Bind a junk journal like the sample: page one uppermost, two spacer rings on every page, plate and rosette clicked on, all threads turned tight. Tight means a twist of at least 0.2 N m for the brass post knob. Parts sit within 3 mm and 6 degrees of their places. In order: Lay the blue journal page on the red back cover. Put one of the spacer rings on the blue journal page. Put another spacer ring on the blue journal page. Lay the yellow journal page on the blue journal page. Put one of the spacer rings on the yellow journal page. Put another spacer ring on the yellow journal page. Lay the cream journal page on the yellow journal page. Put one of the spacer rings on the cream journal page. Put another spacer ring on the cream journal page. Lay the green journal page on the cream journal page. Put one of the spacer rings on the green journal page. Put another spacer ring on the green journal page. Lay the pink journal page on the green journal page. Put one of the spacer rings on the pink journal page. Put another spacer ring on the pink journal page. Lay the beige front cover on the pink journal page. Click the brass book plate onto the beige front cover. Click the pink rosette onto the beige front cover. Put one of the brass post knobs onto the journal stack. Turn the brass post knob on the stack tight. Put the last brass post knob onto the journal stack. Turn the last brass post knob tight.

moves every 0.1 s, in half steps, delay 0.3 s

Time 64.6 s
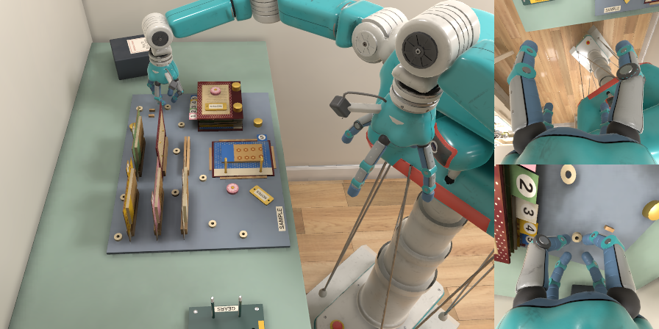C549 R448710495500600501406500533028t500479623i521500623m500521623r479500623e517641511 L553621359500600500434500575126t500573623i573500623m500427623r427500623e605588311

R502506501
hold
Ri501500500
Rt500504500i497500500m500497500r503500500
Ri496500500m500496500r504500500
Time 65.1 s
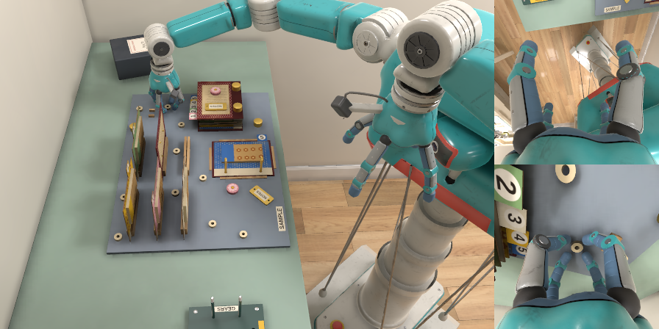C549 R448716495499600500406499533028t500479623i520500623m500521623r479500623e517645510 L554621358500600500434500575126t500573623i573500623m500427623r427500623e605588311

Rt500505500r504500500
Rt500505500i496500500m500496500r504500500
Rt500505500i496500500m500496500r504500500
Rt500505500i496500500m500496500r504500500
Rt500505500i496500500m500496500r505500500
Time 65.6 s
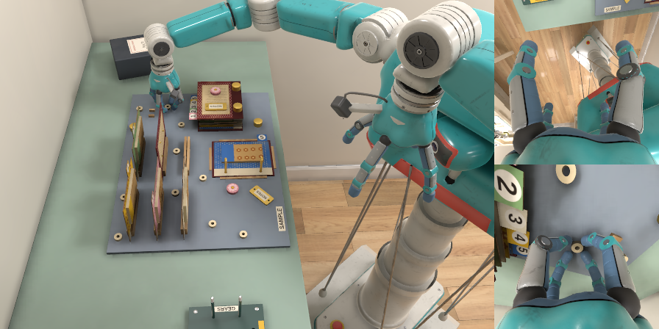C549 R448716495500600500406500533023t500482623i518500623m500518623r482500623e517645510 L554621358500600500434500575126t500573623i573500623m500427623r427500623e605588311

Rt500501500i499500500m500499500r501500500
Rt500501499i499500499m500499499r501500499
hold
hold
hold
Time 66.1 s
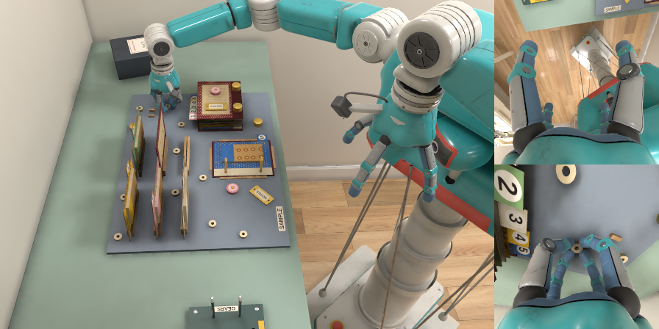C549 R448715495500600500406500533015t500486624i515500623m500515623r486500624e517645510 L554621358500600500434500575126t500573623i573500623m500427623r427500623e605588311

hold
R499486502
R502464501
R507434494499498502500
R517420486
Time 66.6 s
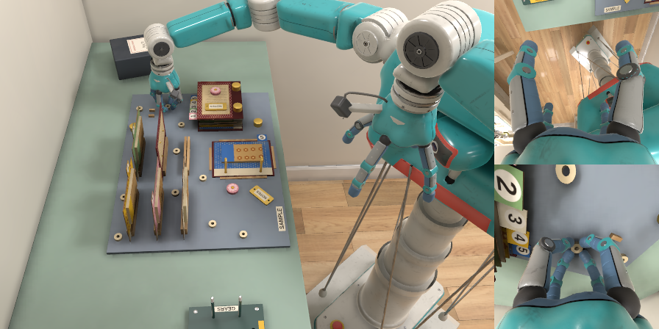C549 R448716495500600500406500533016t500486623i515500623m500515623r485500623e517645510 L554621358500600500434500575126t500573623i573500623m500427623r427500623e605588311

R540438463500492500500
R564470443500488500500
R576488431500486500500e525444522
R580490428500486500500e517446512
R580492428498486499500
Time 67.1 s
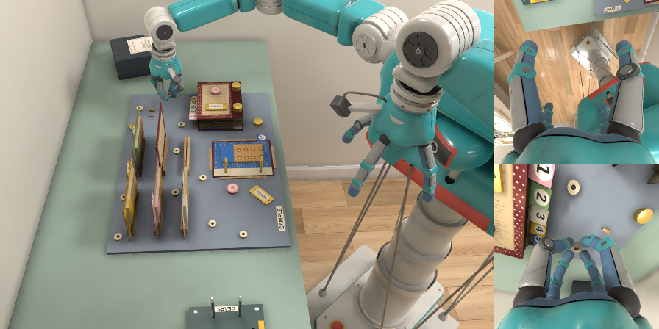C549 R453702491499600500405499530016t500486623i515500623m500515623r485500623e520634514 L553621359500600500434500575126t500573623i573500623m500427623r427500623e605588311

R580494428498486499500
R577492429500486500500
R580494428500486500500
R578494427500486500500
R578494427498486499500
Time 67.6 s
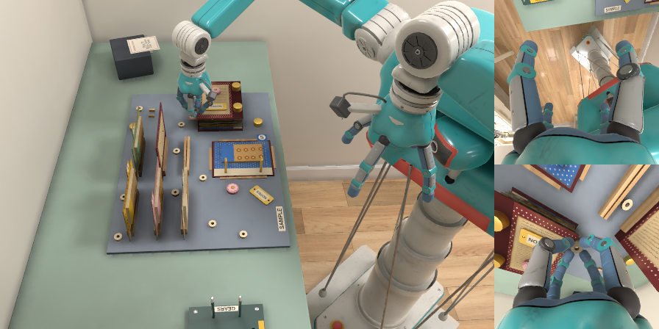C549 R474700472499600500402499518016t500486623i515500623m500515623r485500623e524621518 L553621359500600500434500575126t500573623i573500623m500427623r427500623e605588311

R580492428498486499500
R580494428498486499500
R577494429498488499500
R573494434501488498500
R557494449501490498500
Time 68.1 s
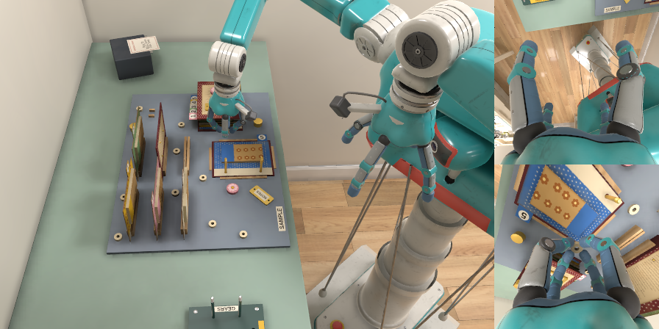C549 R495699452499600500400499505016t500486623i515500623m500515623r485500623e521619515 L553621358500600500434500575126t500573623i573500623m500427623r427500623e605588311

R540496463500492500500
R521498483
R509498495
hold
hold
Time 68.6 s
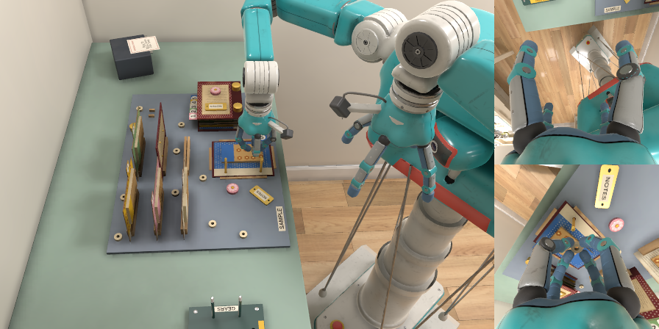C549 R512698437499600501400499495016t500486623i515500623m500515623r485500623e515637509 L553621358500600500434500575126t500573623i573500623m500427623r427500623e605588311

R510508498
R518516495
R517520496
R507520499
R504524500
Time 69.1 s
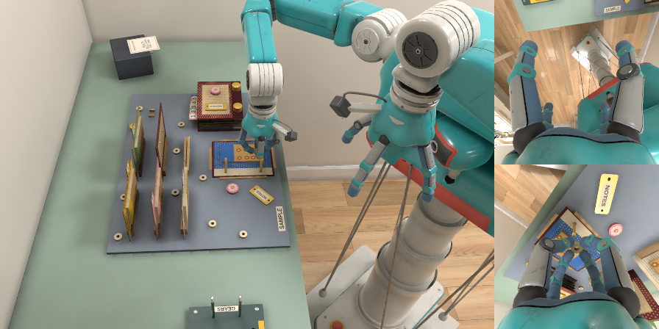C549 R514699436499600500400499494016t500486623i515500623m500515623r485500623e514639508 L553621359500600500434500575126t500573623i573500623m500427623r427500623e605588311

R502528501
R501538503
R502546501
R502542501
R502528501
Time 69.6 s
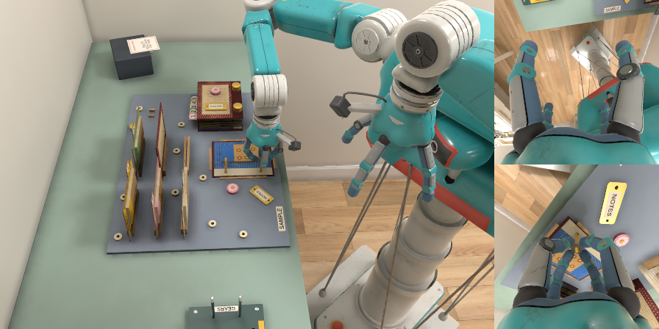C549 R516706435499600500400499494016t500486623i515500623m500515623r485500623e515644507 L553621359500600500434500575126t500573623i573500623m500427623r427500623e605588311

R500512500
hold
R499500502
hold
hold
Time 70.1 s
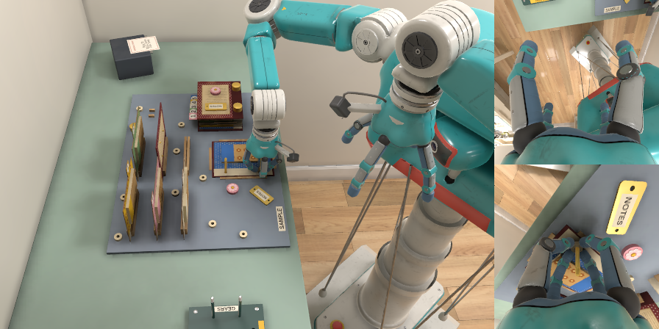C549 R516715435499600500400499494016t500486623i515500623m500515623r485500623e516651507 L553621359500600500434500575126t500573623i573500623m500427623r427500623e605588311

Rt500501500i499500500r501500500
R499502502t500499500i501500500m500501500r499500500
Rt500497500i502500500m500503500r497500500
R499496502t500496500i504500500m500504500r496500500
R502480501t500495500i505500500m500505500r494500500
R500458500t500494500
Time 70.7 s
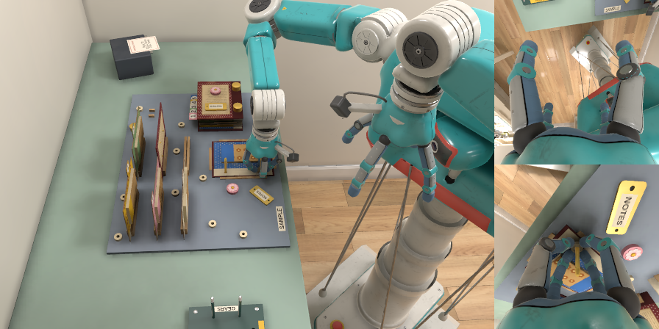C549 R516715435499600500400499494016t500486623i515500623m500516623r485500623e516651507 L553621359500600500434500575126t500573623i573500623m500427623r427500623e605588311

R496432494500498500500t500496500i503500500
R489420484500494500500
R470442458501484498500
R452474431499476497500
R440496417499470497500
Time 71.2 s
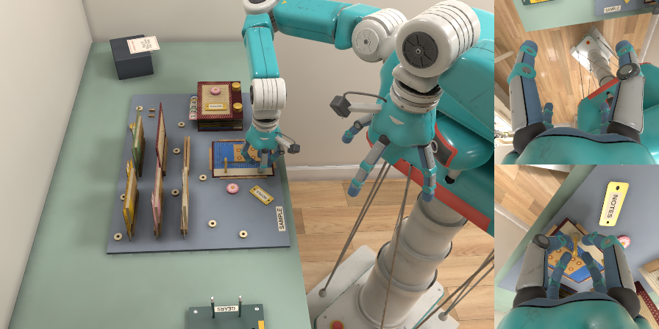C549 R515705435499600500400499493028t500479623i520500623m500520623r480500623e515646507 L553621359500600500434500575126t500573623i573500623m500427623r427500623e605588311

R439504414500468500500
R439506414500468500500
R441506415500468500500
R442506418500470500500
R446504424497472501500
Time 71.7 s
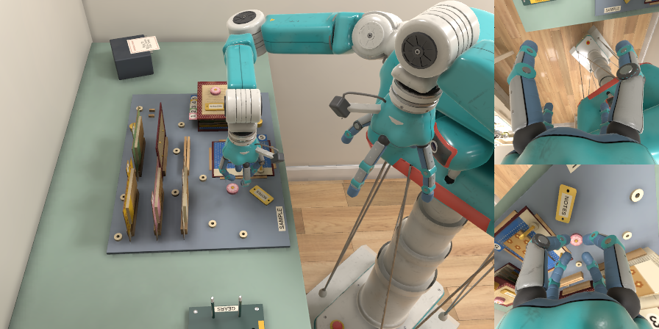C549 R501700415500600500405500469029t500479623i521500623m500521623r479500623e505652490 L553621359500600500434500575126t500573623i573500623m500427623r427500623e605588311

R457502439497478501500
R470502458500484500500
R485500480500492500500
hold
R502496501
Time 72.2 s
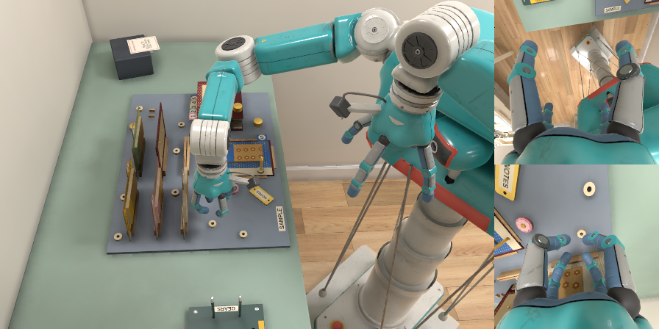C549 R486702396501600500415501447029t500479623i521500623m500521623r479500623e500656468 L553621358500600500434500575126t500573623i573500623m500427623r427500623e605588311

hold
R502500501
R503518503499500502500
R505540504
R505552504
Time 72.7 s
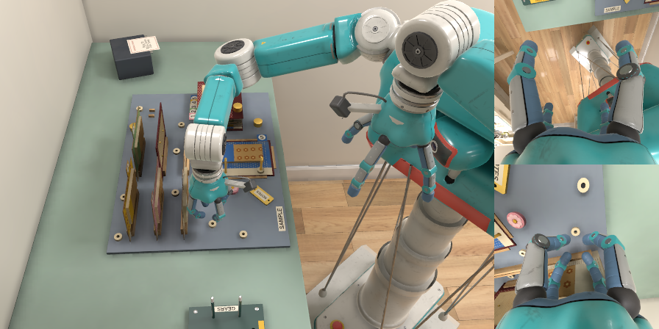C549 R485702394501600500416501445029t500479623i521500623m500521623r479500623e499656465 L553621358500600500434500575126t500573623i573500623m500427623r427500623e605588311

R501552503501500503500
R502540501
R502526501
hold
R501504503t500500501m500501501
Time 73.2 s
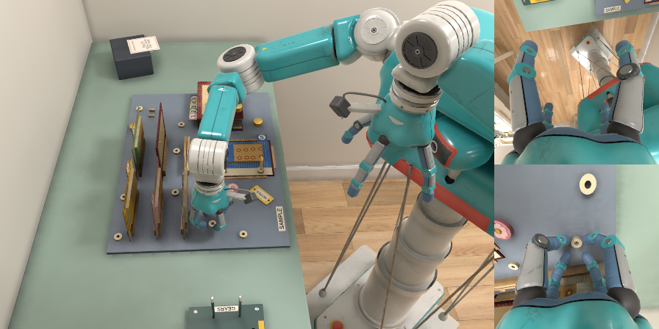C549 R485714394499600500416499445029t500479623i521500623m500521623r479500623e501660465 L553621358500600500434500575126t500573623i573500623m500427623r427500623e605588311

Rt500501499i497500499m500497499r503500499
Rt500505498i492500497m500492497r508500497
Rt500506497i491500496m500490496r510500496
Rt500504499i495500498m500495498r505500498
Rt500500501i500500501m500500501r500500501
Ri502500501m500503501r498500501
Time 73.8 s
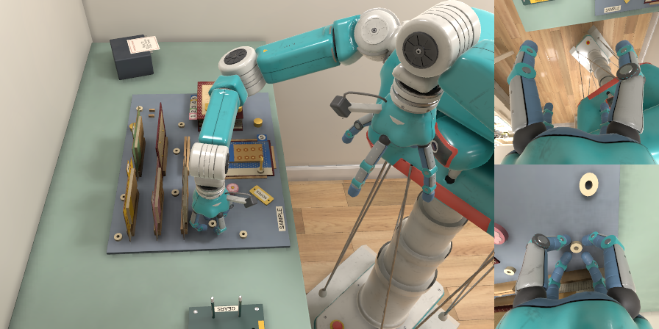C549 R486716394499600500416499445025t500480622i518500622m500518622r482500622e502662465 L553621359500600500434500575126t500573623i573500623m500427623r427500623e605588311

Rt500495502i505500502m500506502r495500502
Rt500497502i503500502m500504502r496500502
hold
Rr498500501
hold
hold
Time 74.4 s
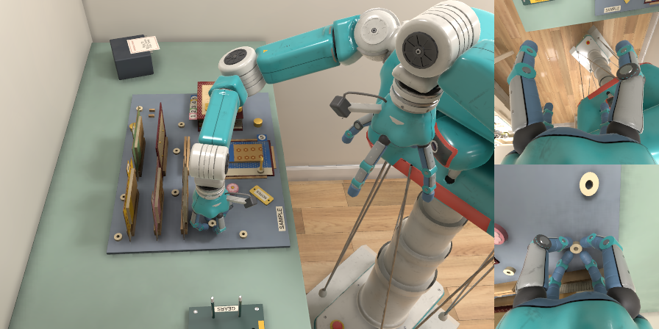C549 R485716394499600500416499445021t500483622i516500622m500517622r483500622e502662465 L553621359500600500434500575126t500573623i573500623m500427623r427500623e605588311

hold
R502486501
R502468505
R502454521m500500501
R505452544m500499500
R508458571498500499500t500504500i496500500m500496500r503500501
R511466590m500495500
R510470596
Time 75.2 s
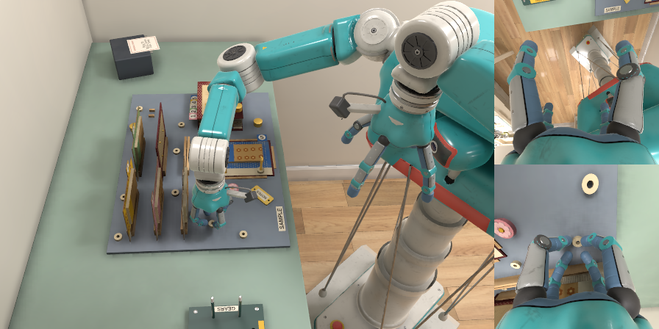C549 R486711396499600500416499445024t500481623i517500623m500518623r482500622e501660467 L553621358500600500434500575126t500573623i573500623m500427623r427500623e605588311

R510470596t500504500i496500500m500495500r505500500
R510470592t500504500i496500500m500495500r505500500
R507480560i496500500m500495500r505500500
Rt500504500i496500500m500495500r505500500
Rt500504501i496500501m500495500r505500500
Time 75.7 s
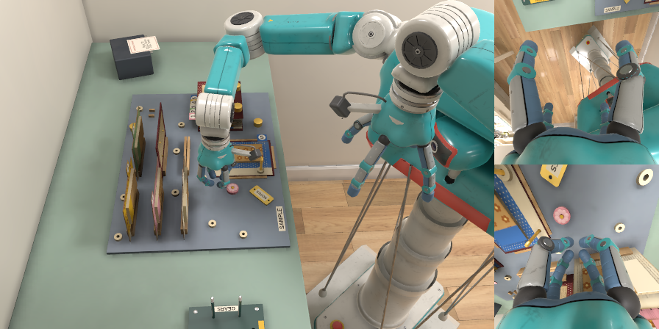C549 R488702419499600499416499445015t500485623i514500623m500513623r485500623e504650490 L553621359500600500434500575126t500573623i573500623m500427623r427500623e605588311

R500498500t500504501i496500501m500495500r506500500
Rt500505500i495500500m500495500r506500500
R503498499t500497499i503500499m500504499r497500499
R509498480500502500500t500488499i512500498m500513498r488500498
R517500457500504500500t500487499m500514498r487500498
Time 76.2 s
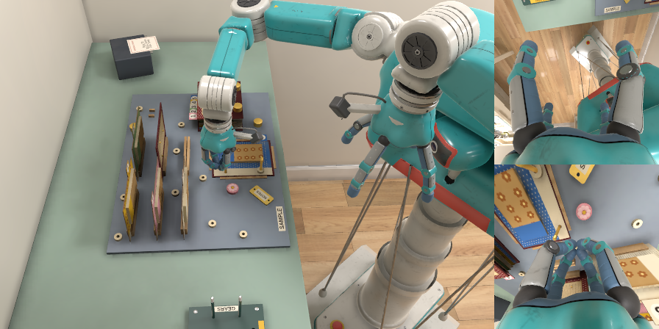C549 R489700426500600500416500445003t500491624i509500624m500508624r491500624e507645497 L553621358500600500434500575126t500573623i573500623m500427623r427500623e605588311

R525502434500506500500i510500500m500511500
R532504418500508500500
R536504409500510500500
R537502405500510500500
R536502409500508500500i501500500
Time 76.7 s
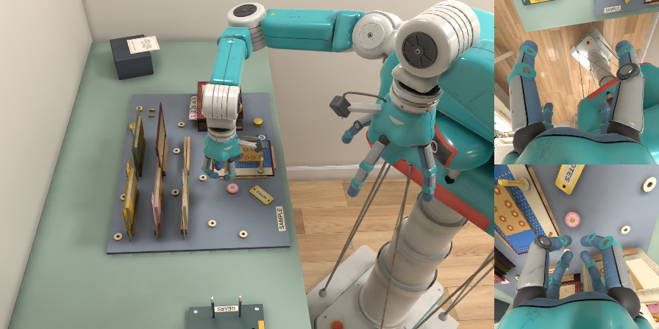C549 R492700418500600500415500447025t500480623i518500623m500519623r481500623e504650489 L553621359500600500434500575126t500573623i573500623m500427623r427500623e605588311

R533502416500508500500
R525502432500506500500
R518500453500504500500e498502451
R510498476e495494476
hold
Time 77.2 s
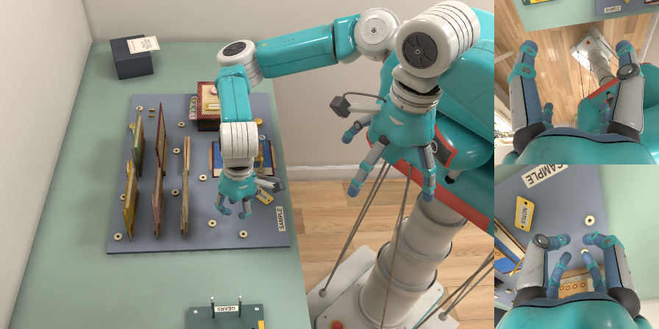C549 R501702393500600500411500455029t500479623i521500623m500521623r479500623e500659465 L553621358500600500434500575126t500573623i573500623m500427623r427500623e605588311

hold
hold
R502520505
R503542508
R503554508
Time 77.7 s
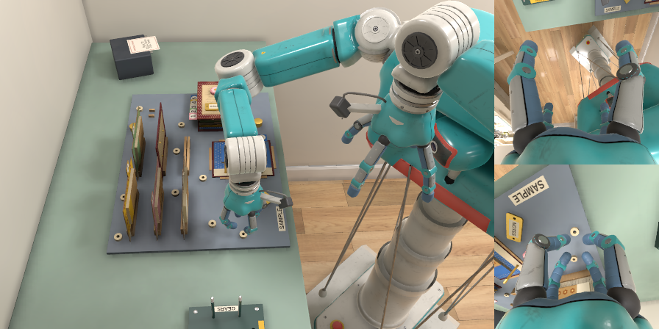C549 R503702387500600500410500456029t500479623i521500623m500521623r479500623e500659458 L553621359500600500434500575126t500573623i573500623m500427623r427500623e605588311

R503552503
R502540501
R501526503
R501512503
hold
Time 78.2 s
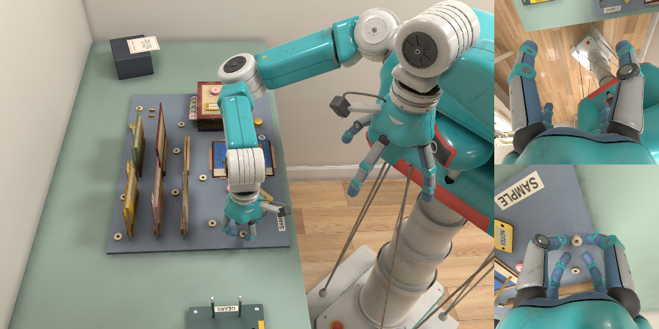C549 R504714388500600500410500456029t500479623i521500623m500521623r479500623e502665460 L553621358500600500434500575126t500573623i573500623m500427623r427500623e605588311

hold
Rt500503500i497500500m500497500r503500500
Rt500504500i496500500m500496500
Rr504500500
Rt500504500i496500500m500496500r504500500
Rt500504500i496500500m500496500
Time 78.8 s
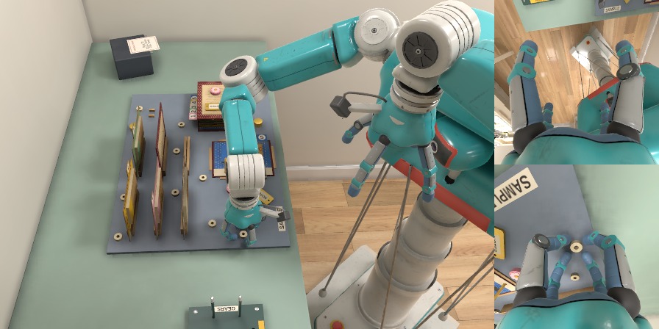C549 R503716388500600499410499456028t500479623i521500623m500520623r479500623e503665460 L553621359500600500434500575126t500573623i573500623m500427623r427500623e605588311

Rt500504500i496500500m500496500r504500500
Rt500504500i496500500m500496500r504500500
Rt500504500i496500500m500496500
Rt500499500i501500500m500501500r504500500
Rt500501499i499500499m500499499r501500499
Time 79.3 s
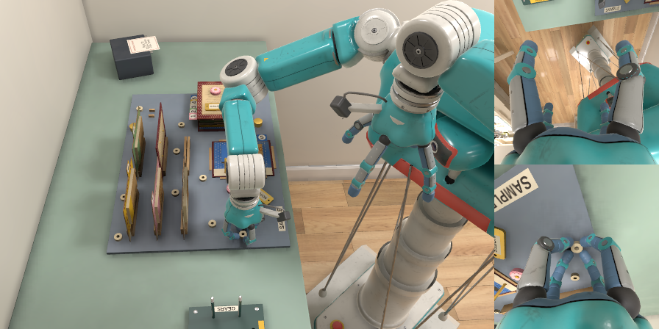C549 R504716388500600499410500456016t500485623i515500623m500515623r485500623e503665460 L553621359500600500434500575126t500573623i573500623m500427623r427500623e605588311

hold
Rt500501500
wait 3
R499484502
R499466506
R491454531500498500500
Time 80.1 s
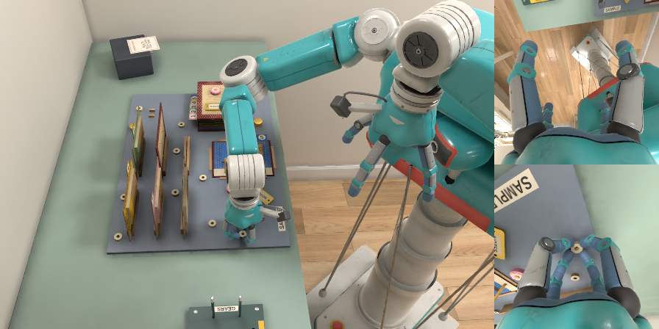C549 R504716388500600499410500456015t500486623i515500623m500515623r485500622e503665460 L553621359500600500434500575126t500573623i573500623m500427623r427500623e605588311

R484454561500496500500
R475460587500494500500
R471468601500492500500
R469472606500492500500
R469470606500492500500t500501499
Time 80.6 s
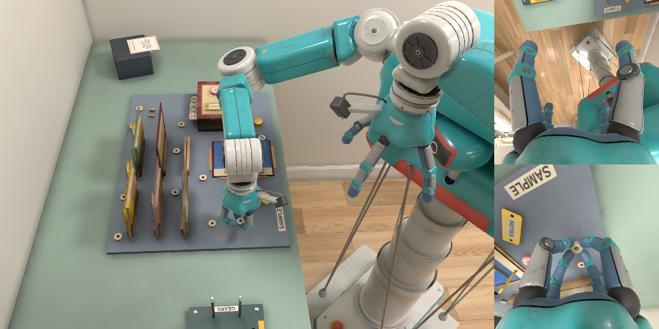C549 R502708394500600500411500455016t500486623i515500623m500515623r485500622e501661467 L553621358500600500434500575126t500573623i573500623m500427623r427500623e605588311

R469470604500492500500
R473474597500492500500
R479478578500492500500
R485484554
R492490527e511470520
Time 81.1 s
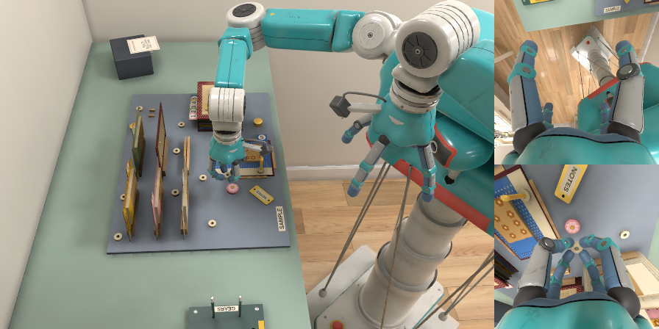C549 R494701422500600500414500448016t500486623i515500623m500515623r485500622e505646493 L553621359500600500434500575126t500573623i573500623m500427623r427500623e605588311

R496496509e502482505
R499498502e500498500
Re500504500
hold
R504500502
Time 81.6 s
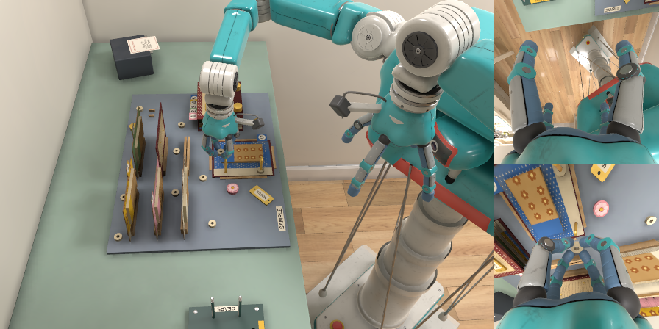C549 R490698434500600500416500445016t500486623i515500623m500515623r485500622e510634503 L553621359500600500434500575126t500573623i573500623m500427623r427500623e605588311

R511508500
R518518499
R515522500
R508522501
R504522502
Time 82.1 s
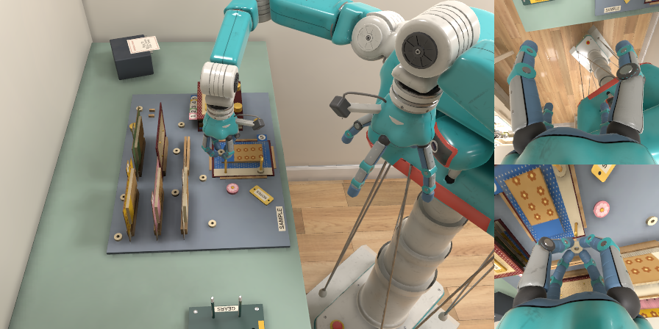C549 R491699434500600500416500445016t500486623i515500623m500515623r485500622e510635503 L553621358500600500434500575126t500573623i573500623m500427623r427500623e605588311

R502528501
R502540501
R501548503
R500540500
R500528500
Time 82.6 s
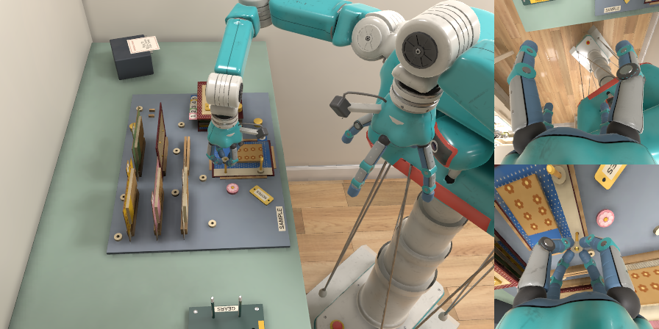C549 R493706434501600500416500445016t500486623i515500623m500515623r485500622e511639503 L553621359500600500434500575126t500573623i573500623m500427623r427500623e605588311

R502514501
Rr500501500
hold
hold
Ri499500500m500499500
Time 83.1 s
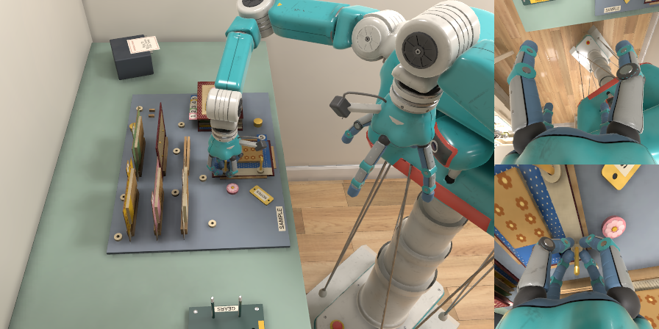C549 R493715434501600500416500445015t500486623i515500623m500515623r486500622e511645502 L553621359500600500434500575126t500573623i573500623m500427623r427500623e605588311

R501502503t500501500i500500501m500500501
Rt500498500i502500500m500502500r498500500
R501496503t500497500i503500500m500503500r497500500
R502482501t500495500i505500500m500505500r495500500
R502458501t500491500i509500500m500509500r491500500
R500430500t500489500i511500500m500511500r489500500
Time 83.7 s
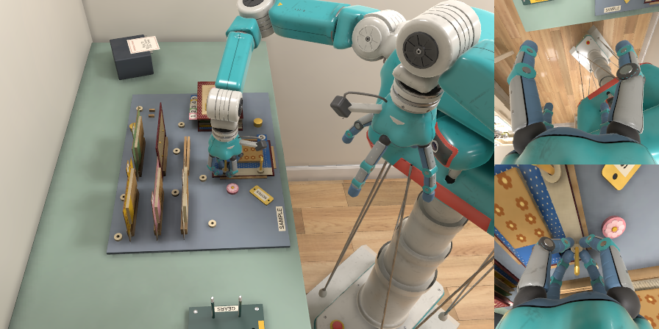C549 R493715434501600500416500445018t500485623i516500623m500515622r484500622e511645503 L553621359500600500434500575126t500573623i573500623m500427623r427500623e605588311

R500412500r491500501
R499398497500498500500i506500501m500506501
R493396495
R470410483500496500500
R443430471500492500500t500499501i501500500m500501500r499500500
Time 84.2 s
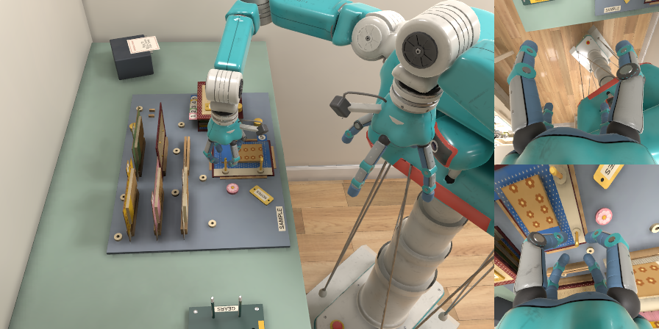C549 R493699434500600500416500445040t500473623i526500623m500526623r473500623e511637504 L553621359500600500434500575126t500573623i573500623m500427623r427500623e605588311

R421456461500488500500
R411476454500486500500
R409486453500486500500
R409486453500486500500
R409486453500486500500
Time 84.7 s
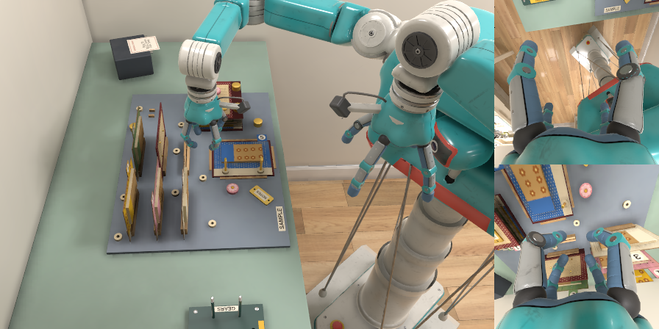C549 R479681427500600500420500439044t500471623i528500623m500528623r472500623e506633497 L553621359500600500434500575126t500573623i573500623m500427623r427500623e605588311

R409486453499486502500
R413486455499486502500
R419486460501488503500
R436488467501490503500
R455492478499494502500
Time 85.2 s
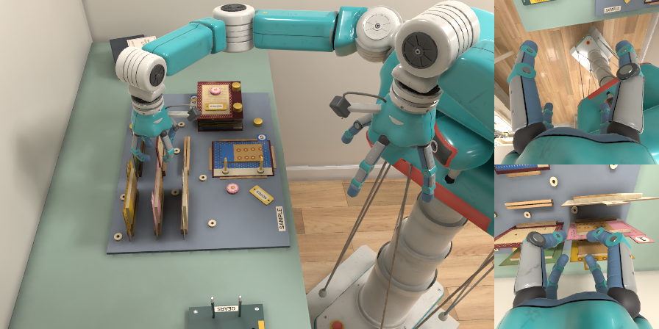C549 R453678414501600500429500429044t500471624i529500623m500528623r471500623e496638474 L553621358500600500434500575126t500573623i573500623m500427623r427500623e605588311

R476496490
hold
R499496502
hold
hold
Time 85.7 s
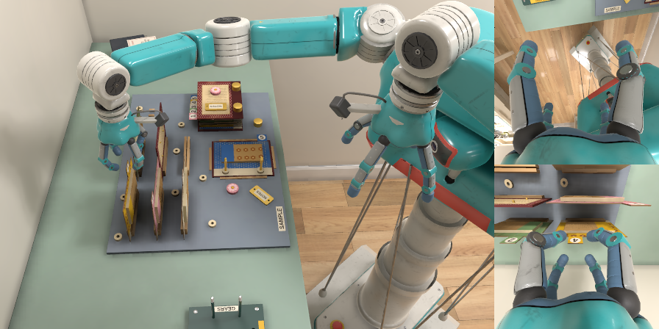C549 R440676408500600500434500425044t500471624i529500623m500528623r471500623e494635455 L553621358500600500434500575126t500573623i573500623m500427623r427500623e605588311

R501518503
R498540504500502500500
R498560504
R501568503
R501560503
R501542503
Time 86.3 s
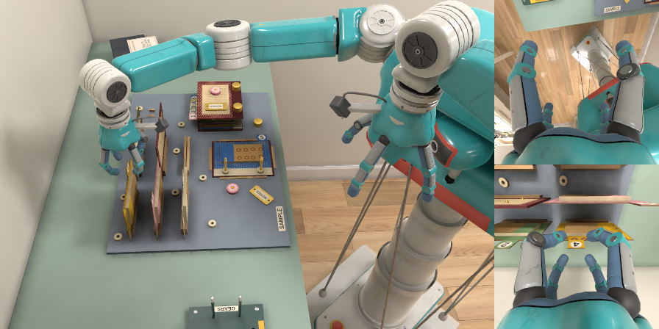C549 R440682408500600500433500426044t500471624i529500623m500528623r471500623e494637455 L553621359500600500434500575126t500573623i573500623m500427623r427500623e605588311

R502520501
R502506501
hold
hold
Rt500505500i495500500m500496500r505500500
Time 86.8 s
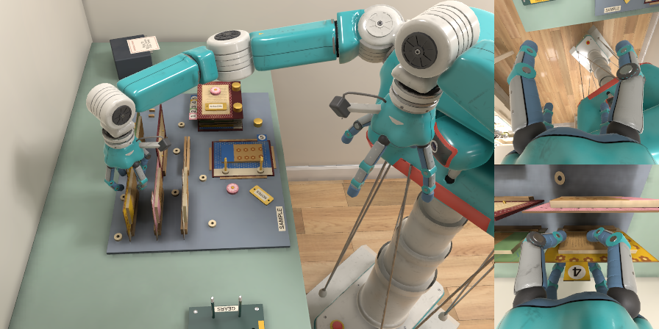C549 R440694408500600500433500426044t500471624i529500623m500528623r471500623e495643455 L553621358500600500434500575126t500573623i573500623m500427623r427500623e605588311

Rt500506500m500495500
Rt500506500i495500500m500495500r505500500
Rt500506500i495500500m500495500r506500500
R502496501t500506500i495500500m500495500r505500500
Rt500506500i495500500m500495500r506500500
Rt500506500i494500500m500495500r506500500
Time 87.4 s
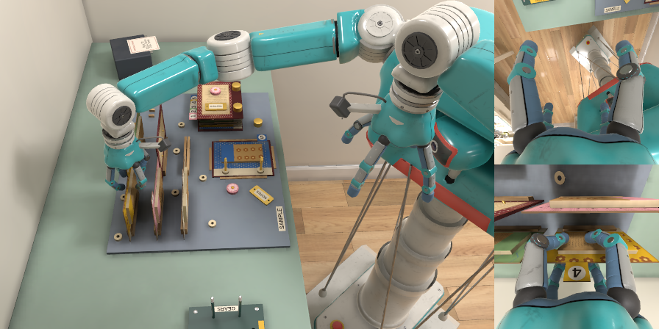C549 R440694408500600500433500426035t500477624i524500623m500525623r476500623e495643455 L553621358500600500434500575126t500573623i573500623m500427623r427500623e605588311

Rt500506500i494500500m500495500r506500500
Rt500506500i494500500m500495500r506500500
Rt500506500i494500500m500494500r506500500
Rt500501499i494500499m500494499r501500499
Ri494500500m500498500
